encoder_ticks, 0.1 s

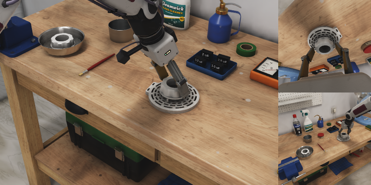R joints -1 49 79 -15 30 31, 735 -29 55, 38 -13 -92, 31 95 0, 85. Camera -15 -525 685, 62 51 -60, 63 -78 0
2041,2604,2950,1874,2392,2396,85

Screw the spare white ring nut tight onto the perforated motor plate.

2069,2597,2963,2013,2366,2112,85
